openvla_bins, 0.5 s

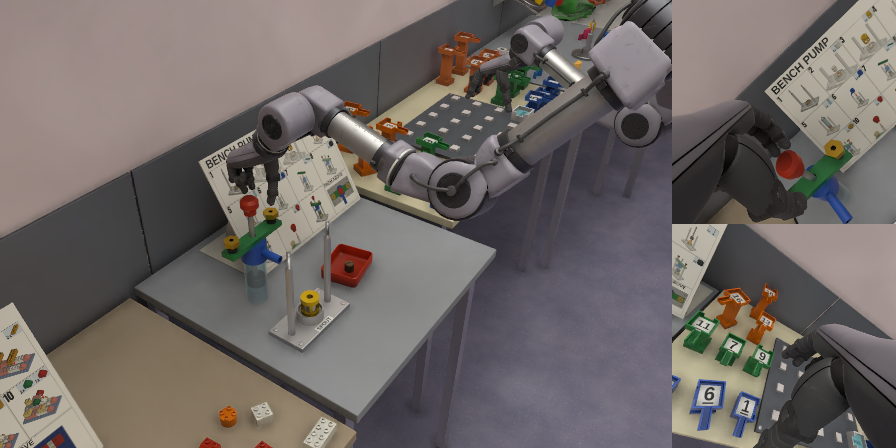R 391 -315 1649, -1 81 58, -68 -43 59, 96, tips 15 -12 123, 26 105 124, 5 106 125, -16 106 122, -40 102 103. L -151 -63 1269, -1 82 57, 71 40 -57, 52, tips 15 -13 124, 24 -80 125, 5 -80 126, -11 -40 66, -27 -38 59. Base. Camera 966, 1 -82 -58

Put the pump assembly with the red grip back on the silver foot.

128 128 128 128 128 128 255 128 128 128 128 128 128 128 128 128 128 128 128 128 128 128 114 128 135 129 128 127 137 128 128 128 128 128 128 128 128 128 128 128 128 128 128 128 128 128 128
